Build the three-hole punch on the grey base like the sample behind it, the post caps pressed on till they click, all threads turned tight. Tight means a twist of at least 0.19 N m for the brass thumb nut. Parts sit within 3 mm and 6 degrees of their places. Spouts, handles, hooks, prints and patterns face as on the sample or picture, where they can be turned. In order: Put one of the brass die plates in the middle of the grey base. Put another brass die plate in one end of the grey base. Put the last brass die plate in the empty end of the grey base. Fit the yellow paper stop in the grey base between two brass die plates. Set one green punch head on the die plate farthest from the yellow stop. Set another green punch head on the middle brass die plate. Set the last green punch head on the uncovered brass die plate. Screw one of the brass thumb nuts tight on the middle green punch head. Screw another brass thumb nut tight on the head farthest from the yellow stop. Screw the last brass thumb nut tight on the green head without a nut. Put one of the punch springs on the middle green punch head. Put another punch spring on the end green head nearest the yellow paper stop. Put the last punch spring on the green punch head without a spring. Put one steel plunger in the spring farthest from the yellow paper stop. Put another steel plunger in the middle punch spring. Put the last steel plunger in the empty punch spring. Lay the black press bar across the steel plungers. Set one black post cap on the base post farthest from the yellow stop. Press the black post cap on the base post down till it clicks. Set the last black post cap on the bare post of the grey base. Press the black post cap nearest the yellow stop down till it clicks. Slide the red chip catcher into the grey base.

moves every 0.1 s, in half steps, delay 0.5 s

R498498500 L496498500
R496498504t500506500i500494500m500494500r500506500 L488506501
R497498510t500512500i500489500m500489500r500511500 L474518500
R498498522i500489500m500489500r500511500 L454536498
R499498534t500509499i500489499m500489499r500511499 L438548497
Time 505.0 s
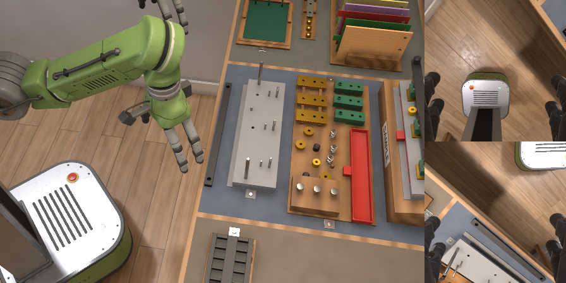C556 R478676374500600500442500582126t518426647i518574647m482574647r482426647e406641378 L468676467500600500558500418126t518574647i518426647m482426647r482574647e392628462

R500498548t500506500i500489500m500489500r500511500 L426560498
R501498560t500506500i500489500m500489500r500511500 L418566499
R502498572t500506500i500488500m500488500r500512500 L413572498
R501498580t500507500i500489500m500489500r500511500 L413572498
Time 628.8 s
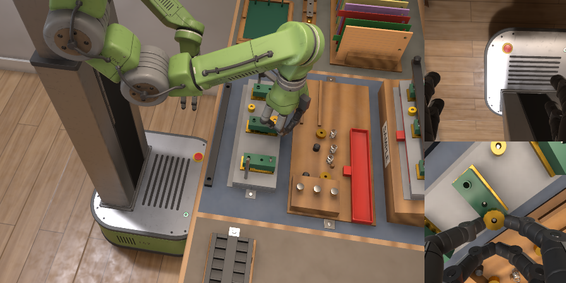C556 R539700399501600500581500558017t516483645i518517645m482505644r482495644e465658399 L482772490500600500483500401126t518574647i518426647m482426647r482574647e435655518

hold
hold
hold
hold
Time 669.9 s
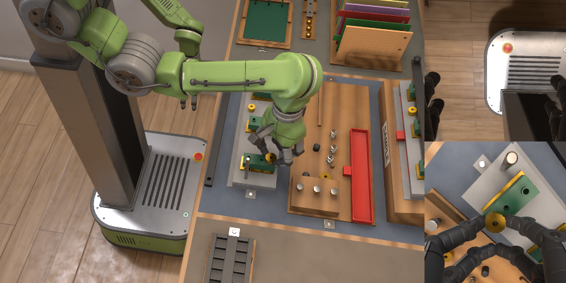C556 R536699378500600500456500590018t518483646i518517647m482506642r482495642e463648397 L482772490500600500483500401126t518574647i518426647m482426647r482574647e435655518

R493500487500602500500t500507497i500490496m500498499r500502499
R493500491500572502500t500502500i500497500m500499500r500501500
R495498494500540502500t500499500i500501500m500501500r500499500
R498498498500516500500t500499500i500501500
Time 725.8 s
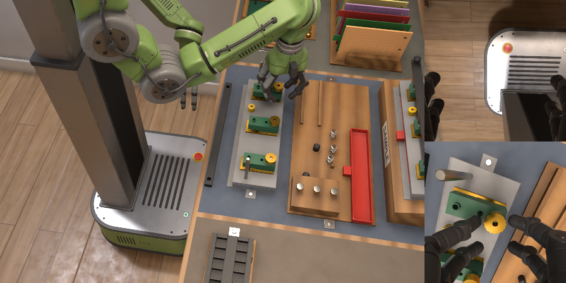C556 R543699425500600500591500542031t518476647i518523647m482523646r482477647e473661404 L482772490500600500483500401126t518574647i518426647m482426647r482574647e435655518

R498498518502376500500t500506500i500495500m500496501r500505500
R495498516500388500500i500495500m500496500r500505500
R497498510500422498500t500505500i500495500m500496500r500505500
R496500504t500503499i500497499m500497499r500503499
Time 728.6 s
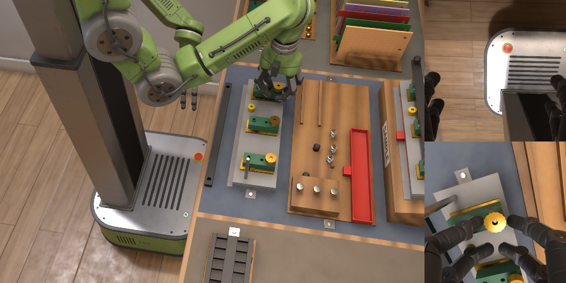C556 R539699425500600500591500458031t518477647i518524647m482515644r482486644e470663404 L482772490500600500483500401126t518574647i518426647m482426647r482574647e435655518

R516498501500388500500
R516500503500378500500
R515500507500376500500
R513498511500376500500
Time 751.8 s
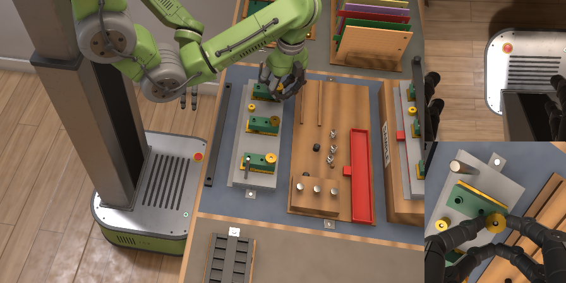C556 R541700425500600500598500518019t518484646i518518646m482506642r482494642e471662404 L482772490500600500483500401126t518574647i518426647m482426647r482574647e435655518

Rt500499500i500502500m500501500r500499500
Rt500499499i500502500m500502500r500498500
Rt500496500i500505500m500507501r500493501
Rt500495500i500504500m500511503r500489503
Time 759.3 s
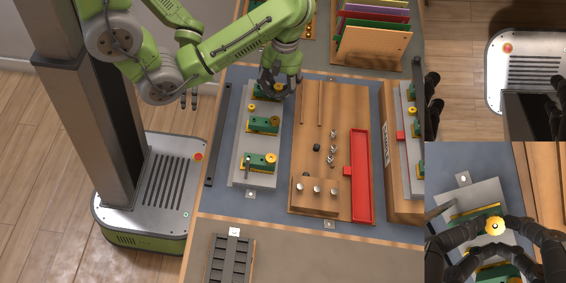C556 R539700426500600500591500458017t519483646i518517646m482506643r482496644e470663404 L482772490500600500483500401126t518574647i518426647m482426647r482574647e435655518

Rm500512502r500486502
Rt500497500i500503500m500510502r500488502
Rt499501501i500500501
Rr500497501
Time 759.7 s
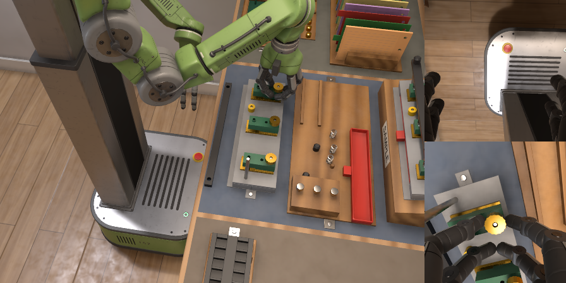C556 R539700426500600500591500458023t519481646i518520647m482510644r482492644e470663404 L482772490500600500483500401126t518574647i518426647m482426647r482574647e435655518

Rm500501501
Ri500499500
hold
hold
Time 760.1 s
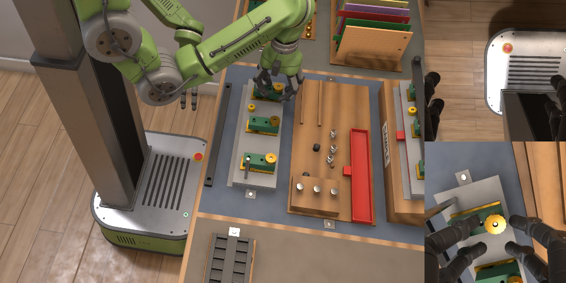C556 R539700426500600500591500459034t519475646i518525646m482522646r482479646e470663404 L482772490500600500483500401126t518574647i518426647m482426647r482574647e435655518

R502500496500482500500
R505500494500456500500
R509500493500428500500
R512500497500410500500
R510500499500422500500
R506498499500452500500
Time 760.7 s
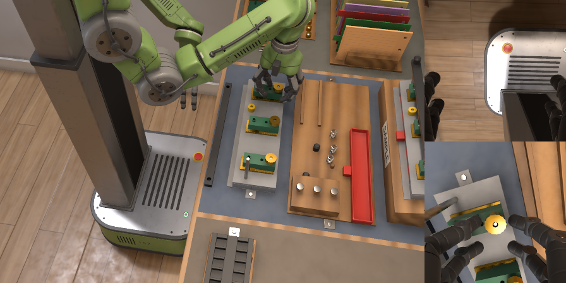C556 R539700426500600500591500459031t518477647i518524647m482523647r482477646e470663404 L482772490500600500483500401126t518574647i518426647m482426647r482574647e435655518

R502498500500478500500
hold
hold
R500498498500498500500
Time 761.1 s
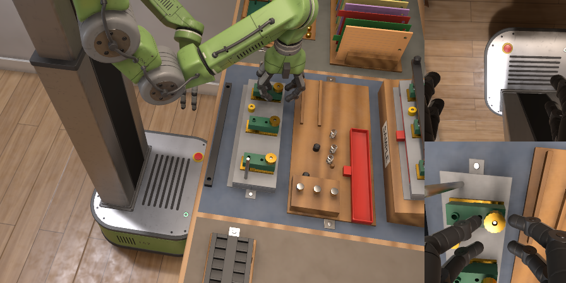C556 R541700425500600500599500511031t518477647i518524647m482523647r482477646e472662404 L482772490500600500483500401126t518574647i518426647m482426647r482574647e435655518

Rt500504500i500497500m500497500r500502500
R500498500t500506500i500494500m500495500r500505500
Rm500495500
Rt500505500i500494500m500495500r500505500
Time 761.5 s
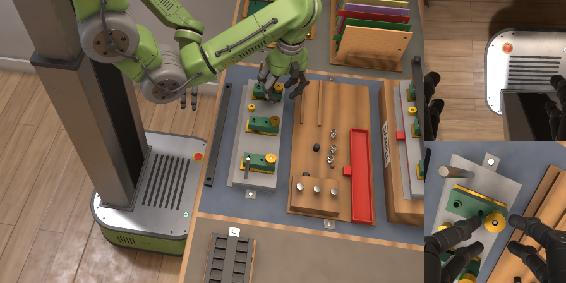C556 R542700425500600500597500526031t518477647i518524647m482523647r482477646e472662404 L482772490500600500483500401126t518574647i518426647m482426647r482574647e435655518

Rt500502499i500498499m500499500r500501500
Rt500511496i500486495m500487496r500512496
Rt500519491i500474487m500476488r500524489
Rt500528485i500462478m500465479r500535480
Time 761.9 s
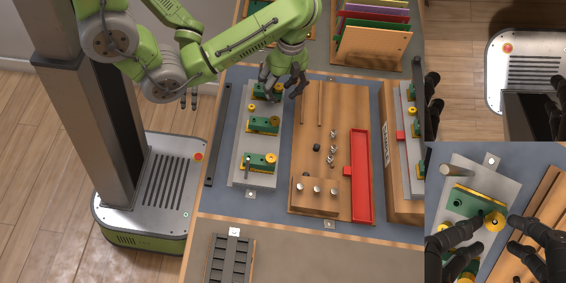C556 R542700425500600500596500527024t518480647i518520647m482520647r482479646e472662404 L482772490500600500483500401126t518574647i518426647m482426647r482574647e435655518

Rt501530484i500460475m500471481r500529481
Rt501530484i500459475r500526483
hold
Rt500530484
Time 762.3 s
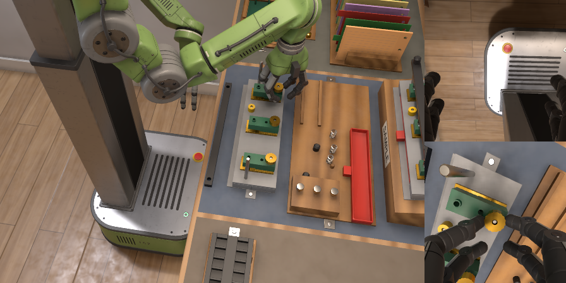C556 R542700425500600500596500527020t518482647i518518647m482513645r482486645e472662404 L482772490500600500483500401126t518574647i518426647m482426647r482574647e435655518

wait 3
R498498500500510500500
R496498498500526500500
R494498499500542498500
R492498499500550498500
R490498501502554500500
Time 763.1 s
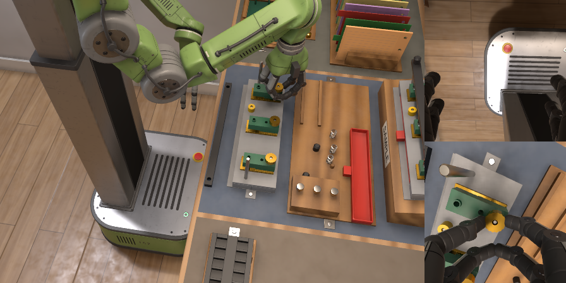C556 R542700425500600500596500527018t518483646i518517646m482504641r482495641e472662404 L482772490500600500483500401126t518574647i518426647m482426647r482574647e435655518

R490498505502556500500
R493498507500554500500
R492498505500548500500
R494498503500536500500
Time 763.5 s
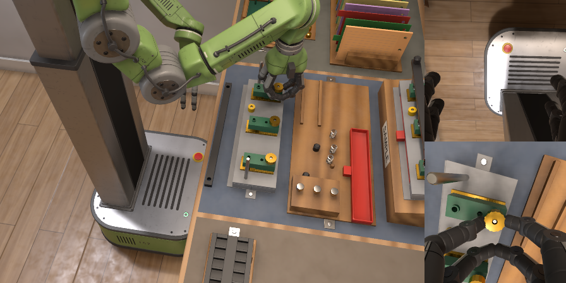C556 R541700424501600499600499502017t517484646i518517646m482504641r482495641e471662404 L482772490500600500483500401126t518574647i518426647m482426647r482574647e435655518

R498498500500520500500
hold
hold
hold
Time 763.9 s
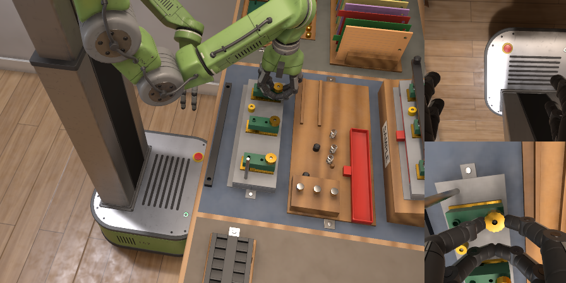C556 R539700425500600499594500466017t516484646i518517646m482504641r482495641e470663404 L482772490500600500483500401126t518574647i518426647m482426647r482574647e435655518

R500500502t502530484i499460476
Ri499460476
Ri498460476
Ri498460476
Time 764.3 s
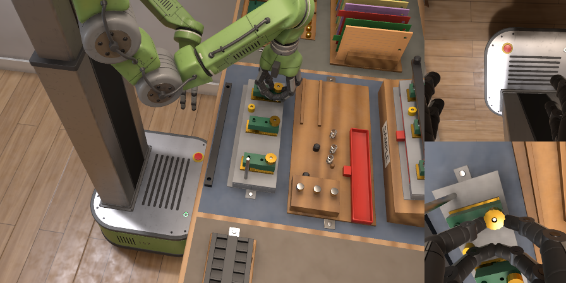C556 R539700424500600499591500458016t517484646i518516646m482504641r482495641e470663404 L482772490500600500483500401126t518574647i518426647m482426647r482574647e435655518

Rt501519492i499474488m500484491r500517491
Rt500503499i500495499m500497499r500503499
Rt500499500i500501500m500501500r500499500
Rt500499500i500501500m500502500r500498500
Rt500499499i500501499m500502499r500497499
Rt500499500i500502500m500503500r500497500
Rt501495500i500505500m500509502r500491502
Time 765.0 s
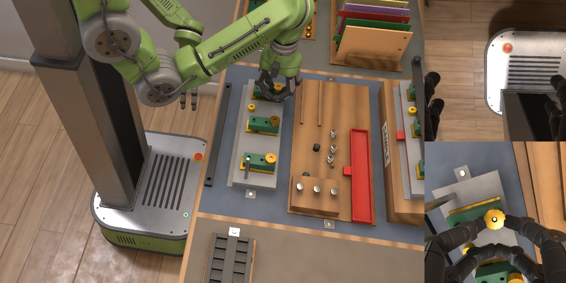C556 R539700424500600499591499458017t517483646i518516646m482505641r482494642e470663404 L482772490500600500483500401126t518574647i518426647m482426647r482574647e435655518

Rt502495500i500506500m500512504r500489504
Rt502495500i500504500m500512504r500489504
Rt501499500m500509503r500492503
Rt500501500
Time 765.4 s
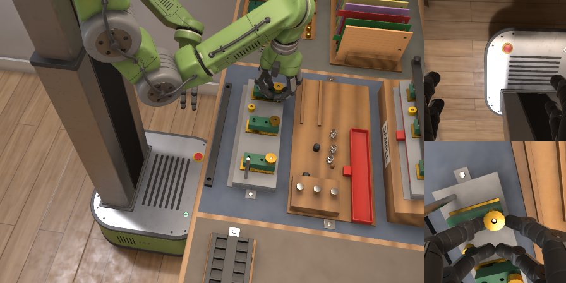C556 R539700425500600499591499458023t517480646i518519646m482508641r482491641e470663404 L482772490500600500483500401126t518574647i518426647m482426647r482574647e435655518

Rm500503501r500497501
hold
hold
R500482500t500504500i500496500m500497500r500503500
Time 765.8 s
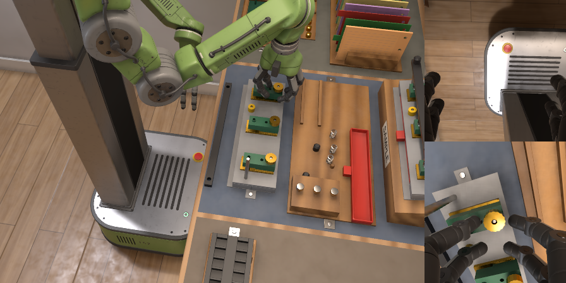C556 R539700425500600499591500458033t518475647i518524646m482520645r482480646e470663404 L482772490500600500483500401126t518574647i518426647m482426647r482574647e435655518

R504464498
R512460481500498500500t500501500i500500501m500499500r500501500
R524470458t500506498i500492498m500491498r500509497
R538486434502496500500t500501500i500499500m500499500r500501500e523474490 Le500500500
R551500415502496500500t500504499i500494498m500495498r500506498e531482485
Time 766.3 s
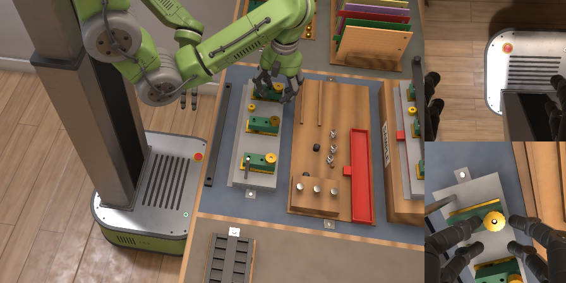C556 R539698425500600499591500458030t518477647i518523646m482522646r482477647e470663404 L482772490500600500483500401126t518574647i518426647m482426647r482574647e435655518

R556514405500494500500t500498501i500502501m500503501r500497501
R558520403
R556526405498494498500
R554528407500494498500r500498501
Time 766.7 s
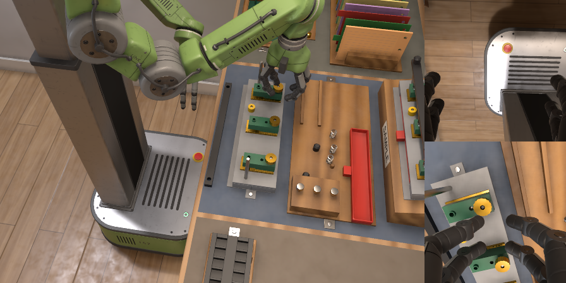C556 R544692417500600500592500460019t518482645i518518646m482517645r482483645e474657403 L482772490500600500483500401126t518574647i518426647m482426647r482574647e435655518

R550530411
R547528420498496498500
R537522439498496498500
R524514458
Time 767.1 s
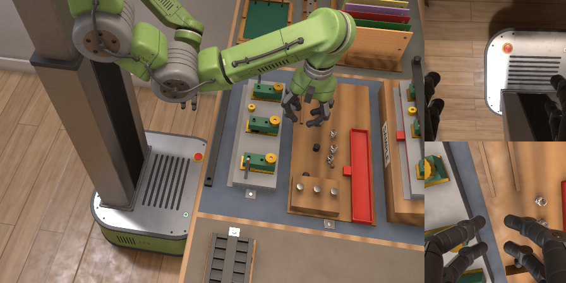C556 R556696398499600500593501463022t518481646i518519646m482519646r482481646e483656399 L482772490500600500483500401126t518574647i518426647m482426647r482574647e435655518

R510510479
R501508494
R498504500
hold
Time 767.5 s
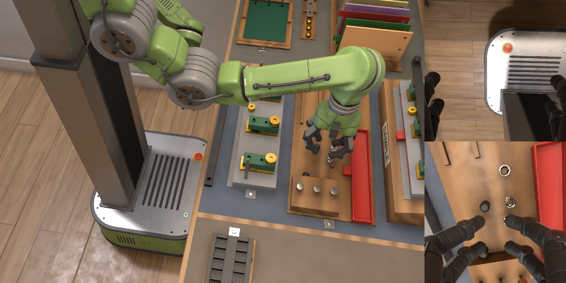C556 R566702382499600501594501466023t518481646i518519646m482519646r482480647e492654393 L482772490500600500483500401126t518574647i518426647m482426647r482574647e435655518

hold
hold
R498510500
R498522500
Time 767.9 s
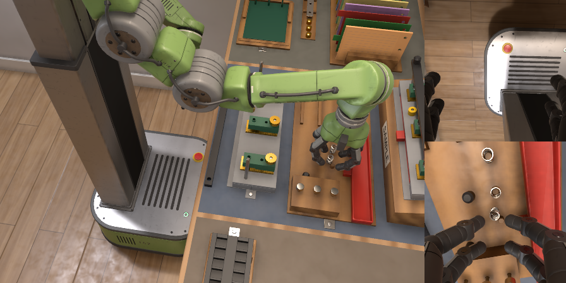C556 R568704379500600500594500466023t518481646i518519646m482519646r482480647e493654392 L482772490500600500483500401126t518574647i518426647m482426647r482574647e435655518

R496524500
R498518500
R498516498
R498514498
hold
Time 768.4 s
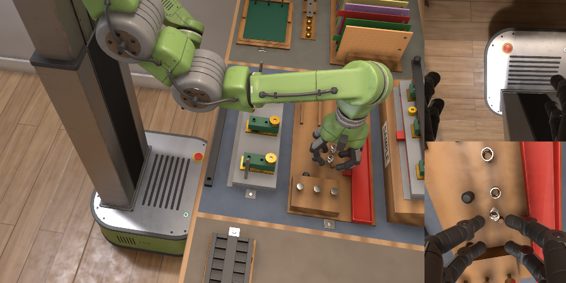C556 R568706379500600500594500466023t518481646i518519646m482519646r482480647e493654392 L482772490500600500483500401126t518574647i518426647m482426647r482574647e435655518

hold
hold
hold
Rt500502500i500498500m500498500r500503500
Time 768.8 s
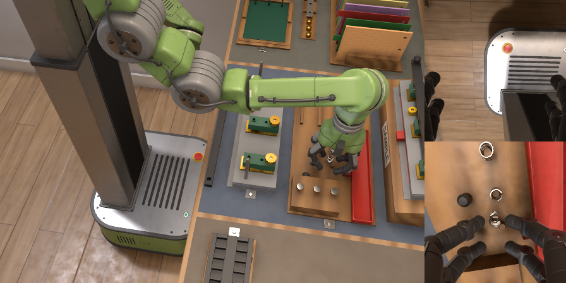C556 R568710379500600500594500466023t518481646i518519646m482519646r482480647e492655392 L482772490500600500483500401126t518574647i518426647m482426647r482574647e435655518

Rt500505500i500495500m500496500r500505500
Rr500505500
Rt500505500i500495500m500496500r500505500
Rt500505500i500495500m500496500r500505500
Ri500495500m500496500r500505500
Rt500499500i500500499m500496500r500505500
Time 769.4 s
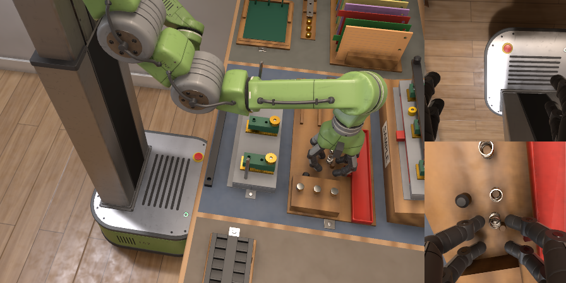C556 R567711379500600500594500466021t518481646i518519646m482519646r482481647e492655392 L482772490500600500483500401126t518574647i518426647m482426647r482574647e435655518

Rm500496501r500505500
Ri500500499m500496500r500505500
Rm500495500r500505500
Ri500501501m500494500r500504500
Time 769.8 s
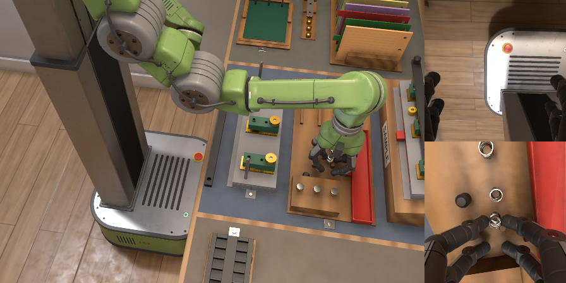C556 R567711379500600500594500466012t518487647i518514647m482514646r482487647e492655392 L482772490500600500483500401126t518574647i518426647m482426647r482574647e435655518

Rt500503499i500497499m500496498r500503498
Rt500507498i500491497m500492496r500508496
Rt500509497i500489496m500490495r500511495
R498496502
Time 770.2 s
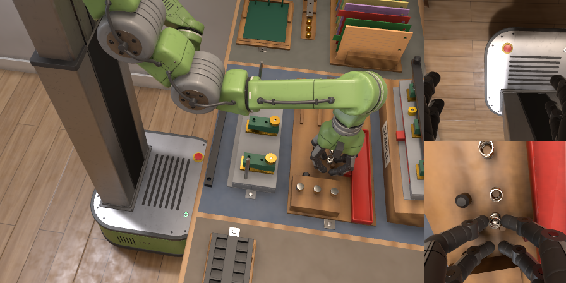C556 R567711379500600500594500466013t518485647i518515646m482510647r482493647e492655392 L482772490500600500483500401126t518574647i518426647m482426647r482574647e435655518

R498486502
R494472503t500506498
R475458510
R454452522
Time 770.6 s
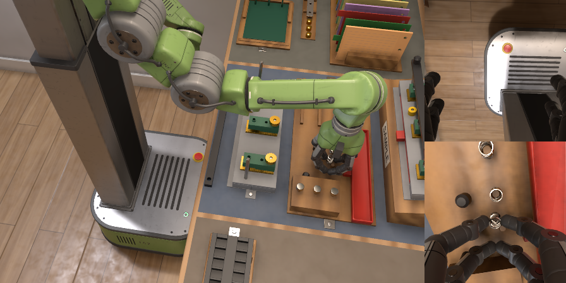C556 R567711379500600500594500466010t518487646i518514646m482507646r482494646e492655392 L482772490500600500483500401126t518574647i518426647m482426647r482574647e435655518

R433450534
R417450541
R408454546
R404460549e413486520 Le500500500
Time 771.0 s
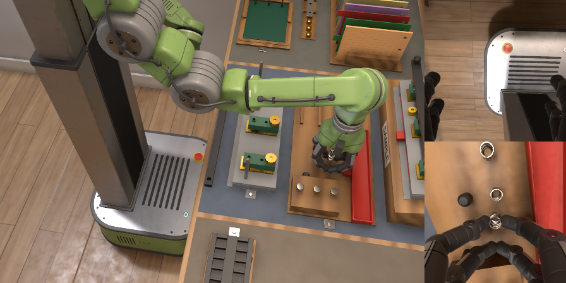C556 R567707379500600500594500466010t518488646i518513646m482507646r482495646e491655393 L482772490500600500483500401126t518574647i518426647m482426647r482574647e435655518

R402468549e407474518 Le500500500
R402476547e403470514 Le500500500
R407488544e408478508
R421502539e418488503
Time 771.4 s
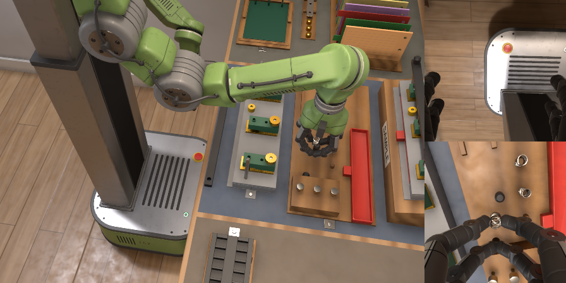C556 R552697386501600500594499466010t518488646i518513646m482507646r482495646e477657396 L482772490500600500483500401126t518574647i518426647m482426647r482574647e435655518

R444516527e442500501
R469528515e466508499
R489524507
R496514502
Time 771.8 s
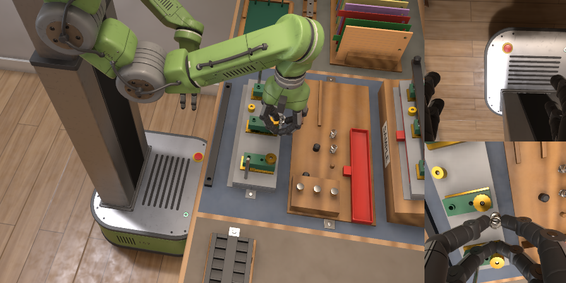C556 R533690395501600500594499466010t518488646i518513646m482507646r482495646e457653399 L482772490500600500483500401126t518574647i518426647m482426647r482574647e435655518

R500506500
hold
hold
hold
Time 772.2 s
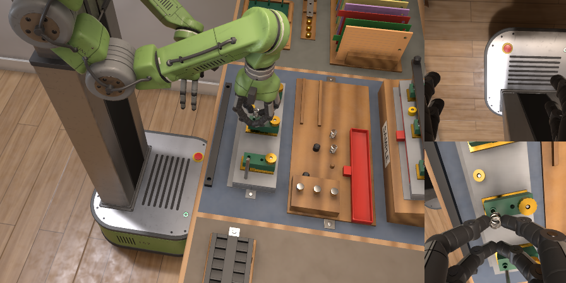C556 R523694400500600500594500466010t518488646i518513646m482507646r482495646e449653399 L482772490500600500483500401126t518574647i518426647m482426647r482574647e435656518

R500500500500498502500
R502502500498498504500
R502504500499500506500
R500506500
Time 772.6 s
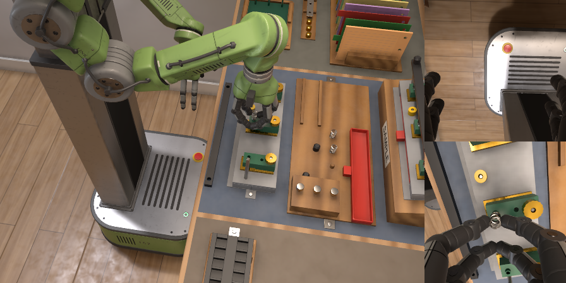C556 R522695400500600500594500466010t518488646i518513646m482507646r482495646e449654399 L482772490500600500483500401126t518574647i518426647m482426647r482574647e435656518

R500508500
R500510500
R500510500
R500508500
R500506500
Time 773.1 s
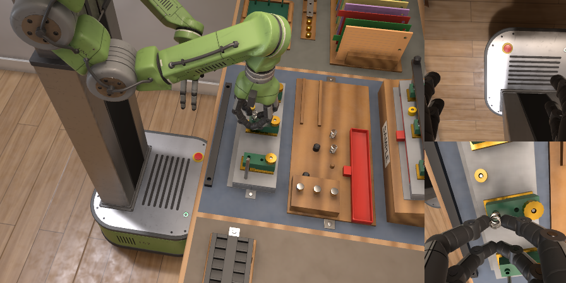C556 R523696401497600500594503467010t518488646i518513646m482507646r482495646e450653399 L482772490500600500483500401126t518574647i518426647m482426647r482574647e435656518

hold
hold
Rt500505498i500493498m500493497r500507497
Rt500502499i500498499m500498499r500502499
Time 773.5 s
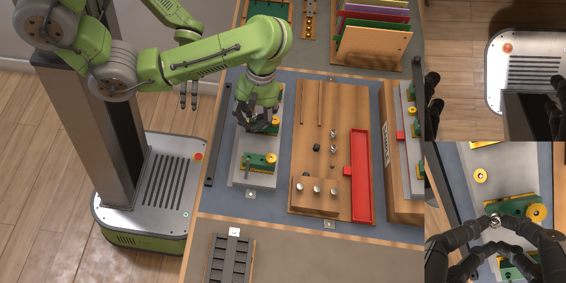C556 R523698401497600499594503467010t518488646i518513646m482507646r482495646e450654399 L482772490500600500483500401126t518574647i518426647m482426647r482574647e435656518

Rt500499500i500501500m500501500r500499500
Rt500499500i500501500m500501500r500499500
Rt500498500i500502500m500502500r500498500
Rt500497500i500502500m500502500r500498500
Rt500494500i500506500m500507500r500493500
Ri500506500m500510500r500488500
Rt500497500i500504500
Ri500500501
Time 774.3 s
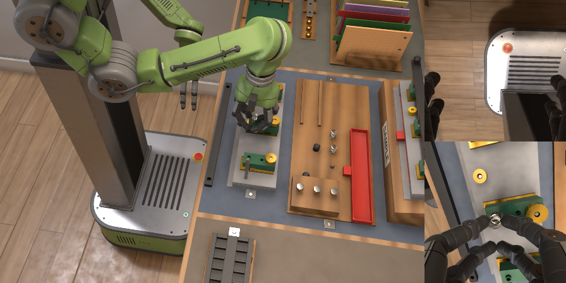C556 R523698401497600500594503467013t518486647i518515646m482509647r482493647e450654399 L482772490500600500483500401126t518574647i518426647m482426647r482574647e435656518

R498498498i500499500
R500486498
R502472500r500499500
R516466497
